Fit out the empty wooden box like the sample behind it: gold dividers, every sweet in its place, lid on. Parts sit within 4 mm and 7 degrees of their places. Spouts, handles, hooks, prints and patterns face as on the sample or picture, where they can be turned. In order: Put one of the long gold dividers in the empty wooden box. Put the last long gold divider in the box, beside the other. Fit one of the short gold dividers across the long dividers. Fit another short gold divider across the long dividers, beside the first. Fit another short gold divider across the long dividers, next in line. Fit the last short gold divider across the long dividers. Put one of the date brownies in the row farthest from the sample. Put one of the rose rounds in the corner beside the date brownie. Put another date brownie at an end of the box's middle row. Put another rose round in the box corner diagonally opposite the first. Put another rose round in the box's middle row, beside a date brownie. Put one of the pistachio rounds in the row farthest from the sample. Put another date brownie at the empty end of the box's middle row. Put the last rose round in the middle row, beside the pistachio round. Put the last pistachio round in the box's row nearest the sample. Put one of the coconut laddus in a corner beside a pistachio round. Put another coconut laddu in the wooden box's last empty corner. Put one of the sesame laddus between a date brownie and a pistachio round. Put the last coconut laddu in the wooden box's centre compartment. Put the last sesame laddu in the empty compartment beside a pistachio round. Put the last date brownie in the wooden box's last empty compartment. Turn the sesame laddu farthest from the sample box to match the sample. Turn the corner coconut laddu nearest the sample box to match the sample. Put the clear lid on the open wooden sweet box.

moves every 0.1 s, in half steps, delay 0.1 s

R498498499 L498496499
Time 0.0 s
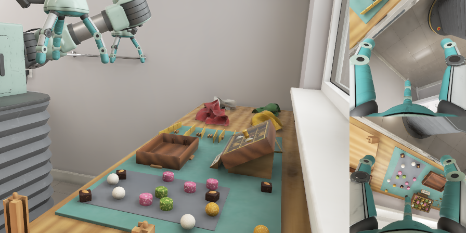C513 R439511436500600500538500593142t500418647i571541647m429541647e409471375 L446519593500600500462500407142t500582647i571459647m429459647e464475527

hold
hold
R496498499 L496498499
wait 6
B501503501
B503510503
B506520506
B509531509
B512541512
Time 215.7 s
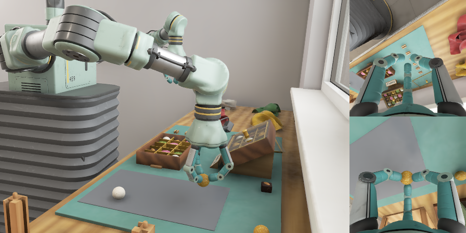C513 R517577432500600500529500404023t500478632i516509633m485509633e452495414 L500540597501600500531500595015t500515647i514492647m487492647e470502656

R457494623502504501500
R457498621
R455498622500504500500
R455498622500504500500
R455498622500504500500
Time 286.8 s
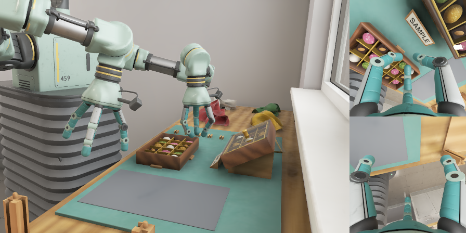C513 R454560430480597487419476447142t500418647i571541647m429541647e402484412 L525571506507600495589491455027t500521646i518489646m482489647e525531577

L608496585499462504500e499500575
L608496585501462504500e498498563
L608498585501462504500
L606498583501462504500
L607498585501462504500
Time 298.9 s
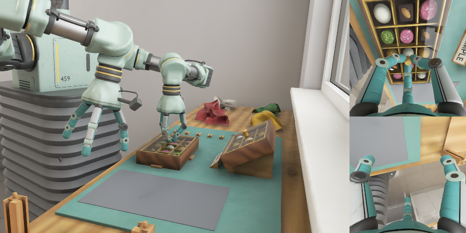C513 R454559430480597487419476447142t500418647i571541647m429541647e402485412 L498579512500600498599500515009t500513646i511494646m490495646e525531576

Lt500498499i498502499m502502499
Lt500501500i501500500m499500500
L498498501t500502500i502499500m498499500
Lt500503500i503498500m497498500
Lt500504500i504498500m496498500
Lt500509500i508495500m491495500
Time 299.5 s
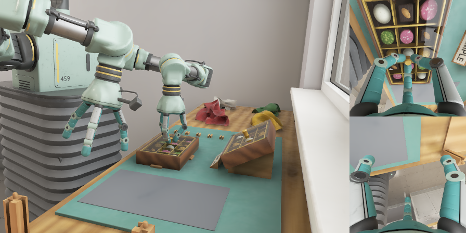C513 R454559430480597487419476447142t500418647i571541647m429541647e402485412 L498580512500600498599500515016t500517646i514493646m487493646e525532576

Lt500507500m492495500
hold
hold
L498496501
L498490501
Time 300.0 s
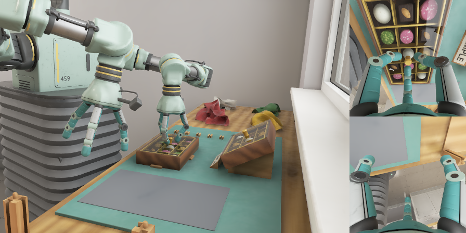C513 R454559430480597487419476447142t500418647i571541647m429541647e402485412 L498580512500600498599500515032t500524646i521488646m479488646e525532576

L498482501
L499468502
L497452503
L499434502
L496420501
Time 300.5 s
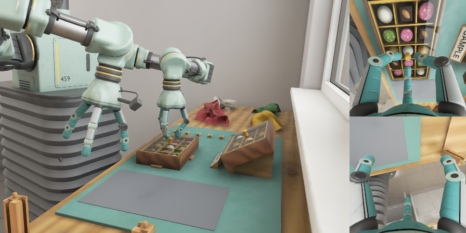C513 R454559430480597487419476447142t500418647i571541647m429541647e402485412 L498574512501600498599500515032t500524646i521488646m479488647e526527576

L498414501e505436490
L498414501
L498424501
L498438501
L498456501
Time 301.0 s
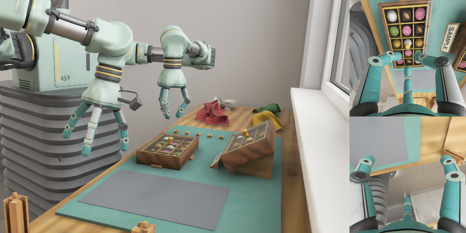C513 R454559430480597487419476447142t500418647i571541647m429541647e402484412 L498557512501600498599500515032t500524646i521488646m479488647e527513575

L498472501
L498484501
hold
hold
hold
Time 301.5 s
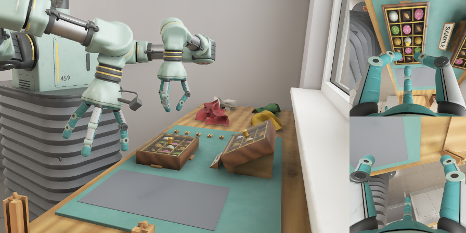C513 R454560430480597487419476447142t500418647i571541647m429541647e402484412 L498552512501600498599500515032t500524646i521488646m479488647e527507574

hold
hold
hold
hold
hold
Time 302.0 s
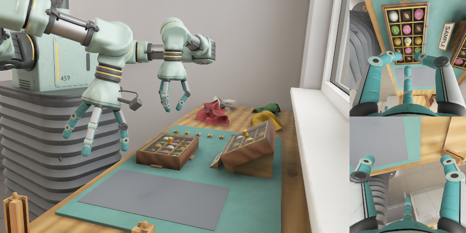C513 R454559430480597487419476447142t500418647i571541647m429541647e402484412 L498552511501600498599500515032t500524646i521488646m479488647e527507574

hold
hold
hold
hold
hold
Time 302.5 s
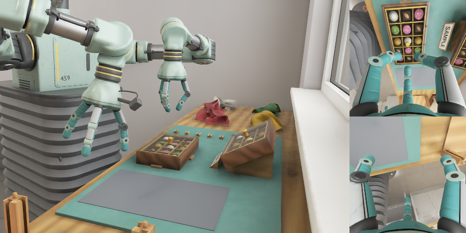C513 R454559430480597487419476447142t500418647i571541647m429541647e402484412 L498552511501600498599500515032t500524646i521488646m479488647e527507574

done
